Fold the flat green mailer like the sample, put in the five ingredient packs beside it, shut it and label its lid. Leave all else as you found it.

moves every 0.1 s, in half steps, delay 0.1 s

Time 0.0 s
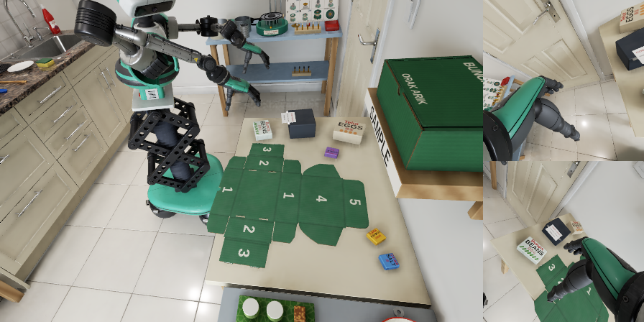C544 R482637477501600500597499525096t515488623i521606624m504606625r487607622l472604602e390544448 L498641560500600499403500475096t515512623i521394624m504394625r487393622l472396602e440609632

hold
B500498499
B499495497
B499489494
B498483490
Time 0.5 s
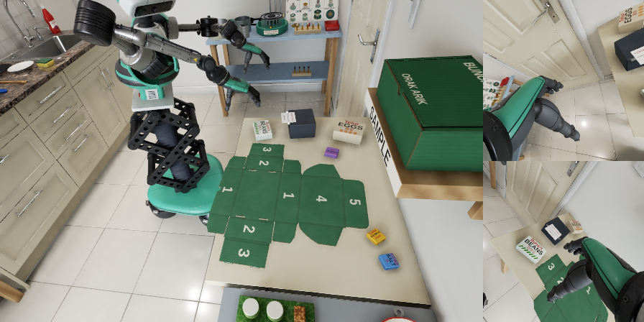C544 R482636474501600500597499524096t515488623i521606624m504606625r487607622l472604602e390544445 L498641557500600499403500476096t515512623i521394624m504394625r487393622l472396602e441609629

B497477487
B496472484
B496468482
B495464479
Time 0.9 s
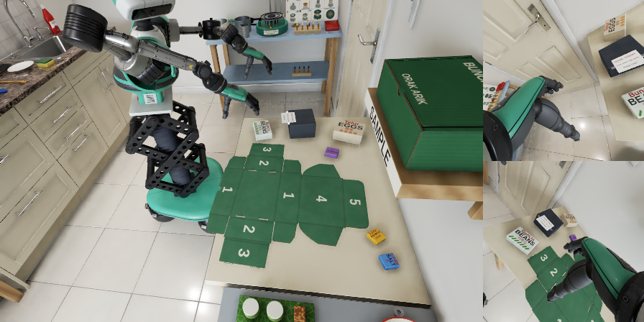C544 R480637460501600500598499520096t515488623i521606624m504606625r487607622l472604602e387544437 L500641542500600499402500480096t515512623i521394624m504394625r487393622l472396602e445609619

B494460476
R500500498 B493456474
B493452473
B493450471
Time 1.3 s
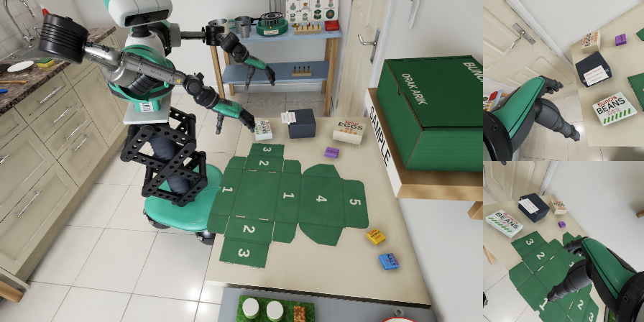C544 R474637431501600500599499512096t515488623i521606624m504606625r487607622l472604602e379544414 L500641511500600499401500488096t515512623i521394624m504394625r487393622l472396602e453609590

B493448470
B492447469
B492446469
B492446468
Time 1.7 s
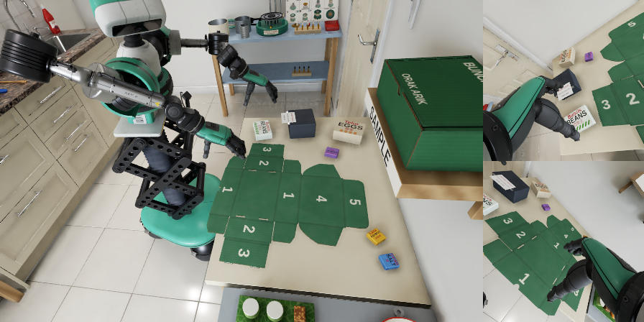C544 R466637403501600500600499504096t515488623i521606624m504606625r487607622l472604602e371544397 L499641481500600499400500496096t515512623i521394624m504394625r487393622l472396602e457610567

B492445469
B492446469
B492448470
B493451471
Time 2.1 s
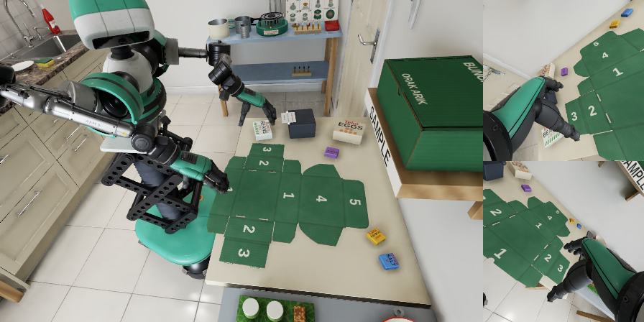C544 R452637368501600500600499494096t515488623i521606624m504606625r487607622l472604602e356544369 L493641442500600499400500507096t515512623i521394624m504394625r487393622l472396602e460609528

B493453473
B494456475
B494460477
B495464479
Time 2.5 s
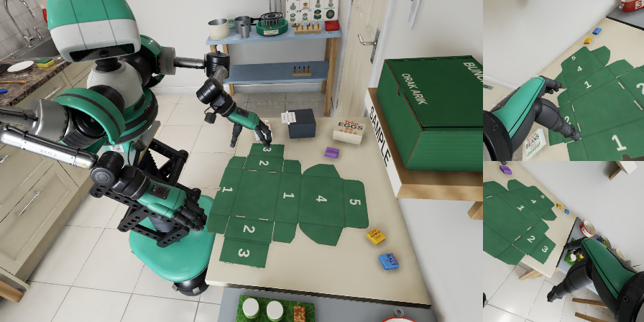C544 R440637343501600500599499486096t515488623i521606624m504606625r487607622l472604602e344544352 L486641414500600499401500514096t515512623i521394624m504394625r487393622l472396602e460609503

B496468481
B497473484
B497478487
B498483491
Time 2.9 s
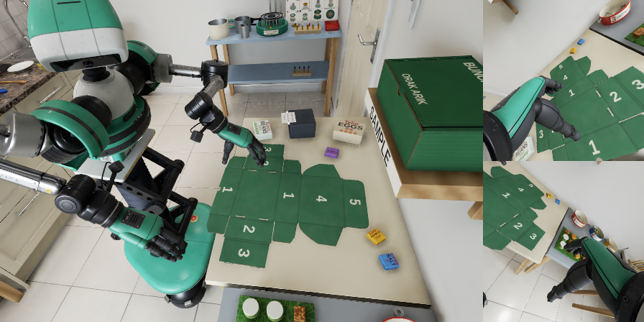C544 R431637328501600500598499481096t515488623i521606624m504606625r487607622l472604602e335544341 L480641396500600499402500519096t515512623i521394624m504394625r487393622l472396602e459609486

B498489494
B499495497
hold
hold
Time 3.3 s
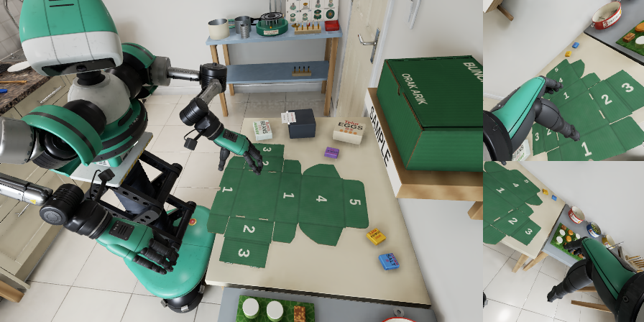C544 R429637325501600500598499480096t515488623i521606624m504606625r487607622l472604602e333544339 L479641392500600499402500520096t515512623i521394624m504394625r487393622l472396602e459609482

hold
hold
hold
hold
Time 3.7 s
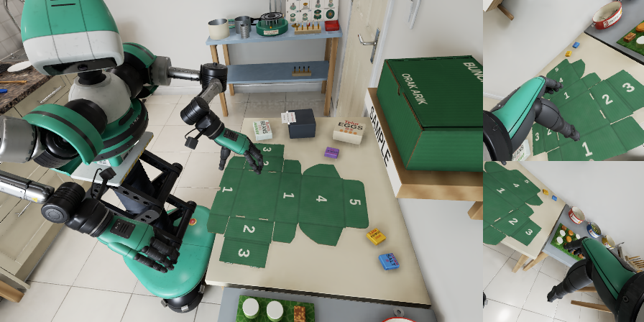C544 R429637325501600500598499480096t515488623i521606624m504606625r487607622l472604602e333544339 L479641393500600499402500520096t515512623i521394624m504394625r487393622l472396602e459609483

hold
hold
R500508500e486528488 L500508500e495536493
R500524500e472570473 L500526498e488590481
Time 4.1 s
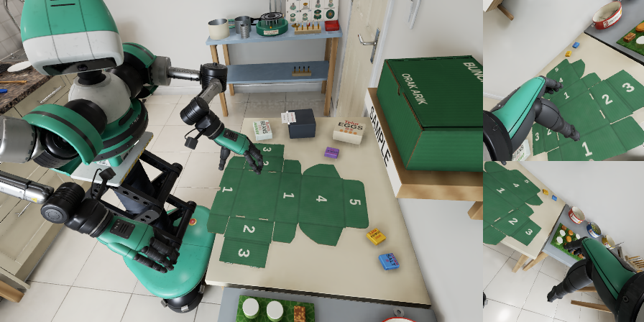C544 R429637325501600500598499480096t515488623i521606624m504606625r487607622l472604602e333544339 L479641393500600499402500520096t515512623i521394624m504394625r487393622l472396602e459610482

R502540500500500502500e470592473 L498542498500500502500e482626472
R502542498e476592487 L500542498e480630466
R502530500500500500500e477578497 L500532500e475612463
R500512502500500498500e480552499 L498512500500500498500e469582464
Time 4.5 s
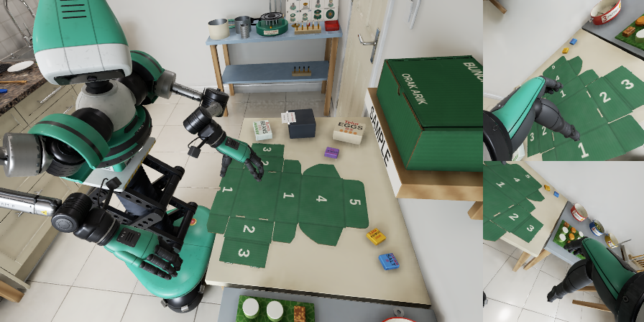C544 R429645325500600500598500480096t515488623i521606624m504606625r487607622l472604602e328561334 L479649392499600499402499520096t515512623i521394624m504394625r487393622l472396602e455632478

R496498502e488522498 L496496500e475542475
Re496504499 Le487512490
hold
hold
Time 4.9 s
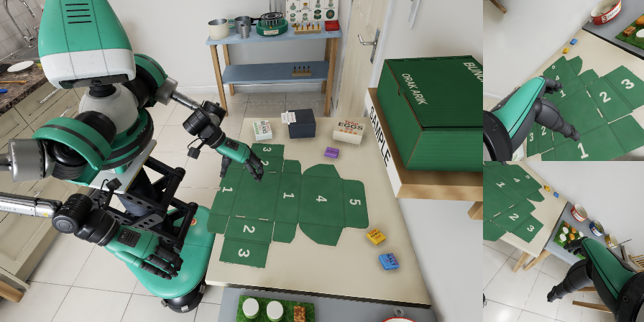C544 R429645325501600500598499480096t515488623i521606624m504606625r487607622l472604602e325568334 L479649393500600499402500520096t515512623i521394624m504394625r487393622l472396602e451644472

hold
Lm500503500
Li498500500m500520498r500513501l500503502
Li496500500m500547483r500540494l502524507
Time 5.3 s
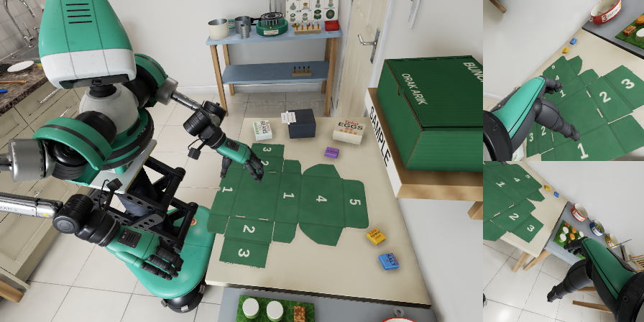C544 R429645325501600500598499480096t515488623i521606624m504606625r487607622l472604602e325568334 L479650392499600499402500520096t515512623i521394624m504401625r488397622l472396603e451644472

Li495500500m502555459r502560468l506556494
Lm502537455r503549451l507560465
Li498500500m502514469r503523455l504536454
Ll501507468
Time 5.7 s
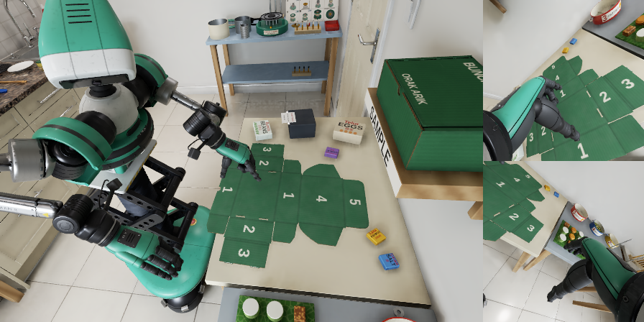C544 R429646325501600500598499480096t515488623i521606624m504606625r487607622l472604602e325568334 L479650392499600499402500520071t515512623i516396624m506456578r490460575l479463574e451644472

Lm500501496r500500492l500499487
Lr500499497l501499495
Rm500497500
Ri498500500m500480498r500487501l500497502 Lr500500499
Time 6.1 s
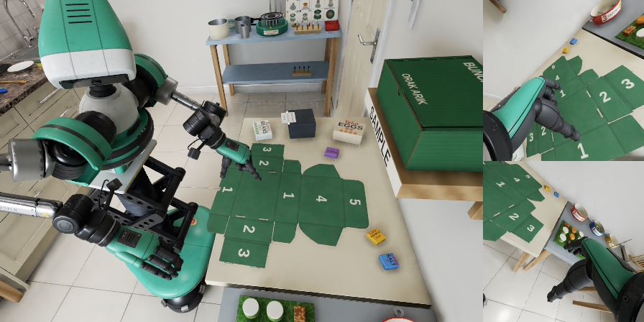C544 R429646325501600500598499480096t515488623i521606624m504606625r487607622l472604602e325568334 L479650392500600499402500520072t515512623i515394624m506457574r490460567l479461561e451644472

Ri496500500m501453483r500460494l502476507
Ri495500500m502445459r502440468l506444494
Rm502462455r503451451l507440465
Ri498500500m501486469r503477455l504464454
